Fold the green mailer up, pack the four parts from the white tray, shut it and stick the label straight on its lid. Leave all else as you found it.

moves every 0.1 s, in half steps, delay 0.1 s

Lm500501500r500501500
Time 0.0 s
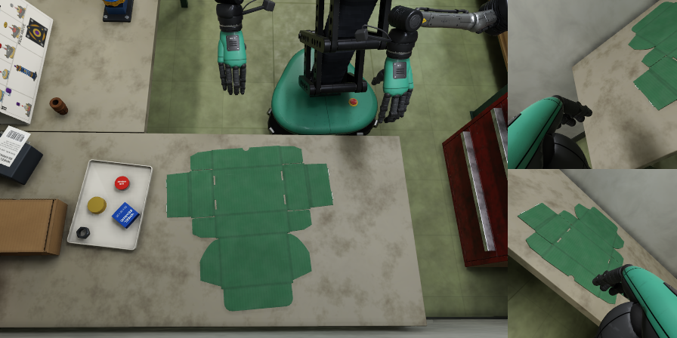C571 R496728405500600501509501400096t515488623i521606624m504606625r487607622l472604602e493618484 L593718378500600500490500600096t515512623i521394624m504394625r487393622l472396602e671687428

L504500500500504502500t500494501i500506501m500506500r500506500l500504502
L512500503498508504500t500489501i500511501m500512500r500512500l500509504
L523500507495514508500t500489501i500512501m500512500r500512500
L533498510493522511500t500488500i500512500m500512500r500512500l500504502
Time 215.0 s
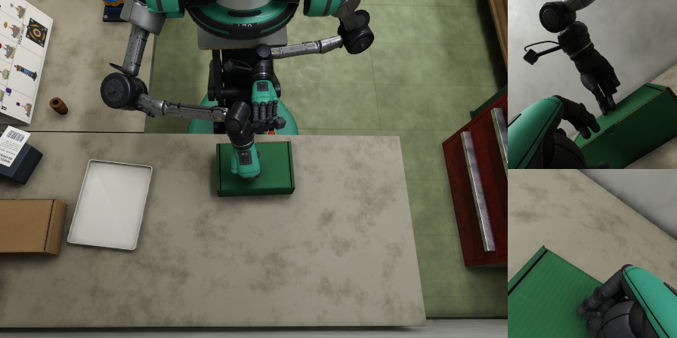C571 R509754340513597521508520402000t515548617i527551626m504548624r490542560l478541555e420717380 L512756375504571430497571571037t515479624i524426625m506426625r490460566l478461560e591744454

hold
Ri500502500
hold
R500504502t494494502i501504501m499504501r500499501 Lt500496500i500505500m500504500
R498494502t494485503i502510502m500512502r500499503l501499502 L498502500
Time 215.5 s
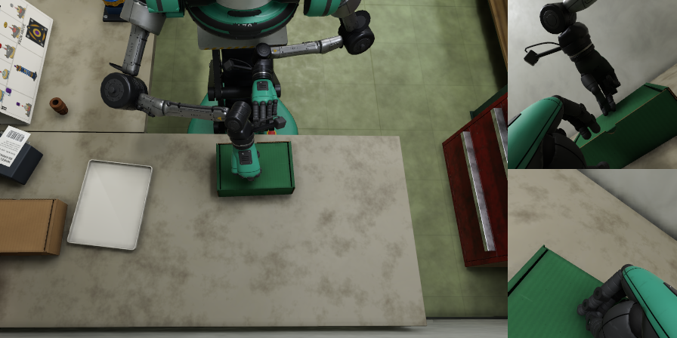C571 R509754340513597521508520402000t515548617i527551626m504548624r490542560l478541555e420717380 L512756376504571430497571571037t515479624i524427625m506427625r490460566l478461560e591744453

R492478501500500502500t494476504i502514503m500521503r500499505l501499504e495486493 L496504498i500505500m500505500
R482462502494504503500t495475502i501518501m500521502r500499505 L494506497t500497500i500505500m500505500
R461456510487506507500t500485501i500515500m501514500r500500502l500499502 L494506499t500497500i500505500
R436460515481510512500t502493501m501506499r500500501l500500502 L494506499t500497500i500505500m500505500
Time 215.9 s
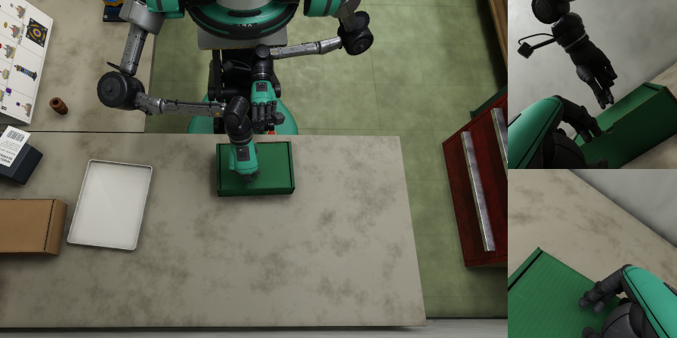C571 R506749341512598518506517402027t509525621i528565628m504568626r490540565l479539558e418715379 L511757375504571430497570571026t515475624i524434626m506433625r490460566l478461560e591745453

R418466517476514516500i498505499 L492506499t500496500i500506500m500505500
R407472520476514516500t502500502i498501499 L492506499t500496500i500506500
R403480522478514514500t502501502i498500499m501500500e428476534 L494506499t500496500i500506500m500505500
R399488523481512512500e421472546 L494506499t500496500i500506500m500505500
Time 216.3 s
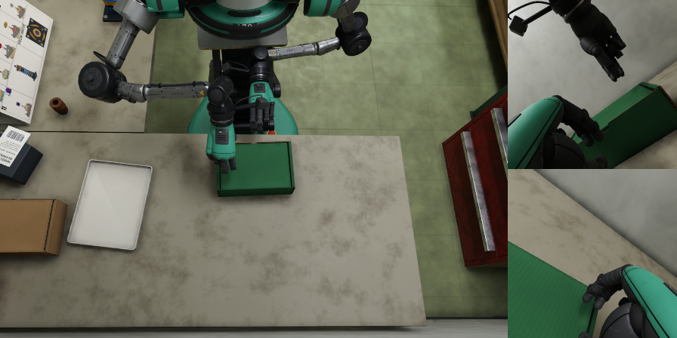C571 R488742344503600500496501400036t512521622i526571627m505572626r490540566l479539560e407712383 L510758375504571430497570571015t515470624i524441626m506439625r490460566l478461560e589745453

R400496517483510512500t502501501e422472554 L494506495t500496500i500506500
R405502506485508510500 L495506491t500496500i500506500m500505500
R409508490487508509500i499500500 L496508485t500496500m500505500
R410514476487508509500i499500499 L496512477t500496500m500505500
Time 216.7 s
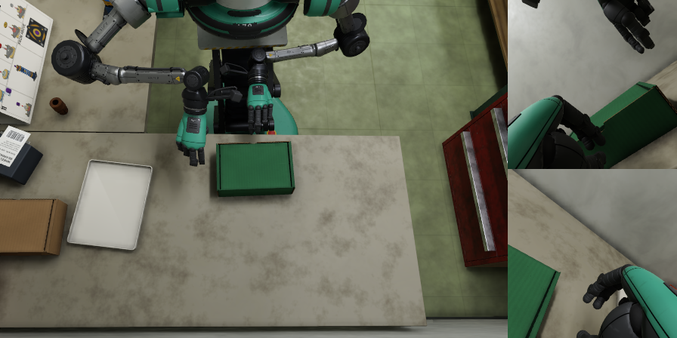C571 R467741346495599488489487401035t514522624i525571626m506572626r490540566l479539560e391706395 L509760374504571430497571571004t516466624i524448626m506444625r490460566l478461560e588746452

R416516473487508509500 L499512470t499496500m500504500
R430514480489506507500t501501501m500499500 L500510466t499496500
R441512488491504505500 L500506462t500496500
R445510490493504505500 L502502460t500496500
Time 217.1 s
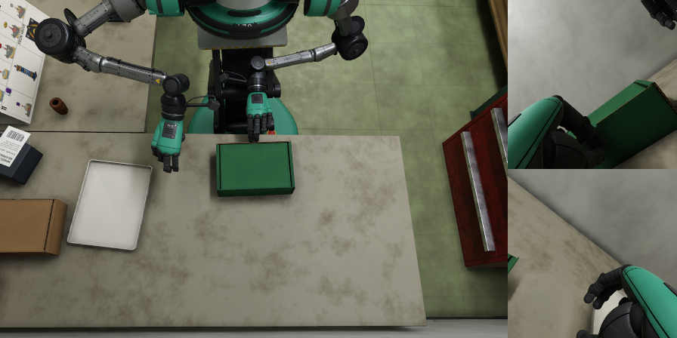C571 R451744342489597480485479403034t514522624i524571625m506571626r490540566l479539560e381700407 L508762367504571430497570571000t515461624i524449626m506449625r490460566l478461560e586747450

R443510492493504505500 L503500458t500497499i499502499m500501499
R440512494492504503500 L503500456t502486495i498507497m500506497r500499498l501500498
R436512497492504503500 L503500454t502482493i498509496m500507496r500500497
R436512499493504505500 L503500454t501492497i499504498m500502499r500500497l501499497e499500470
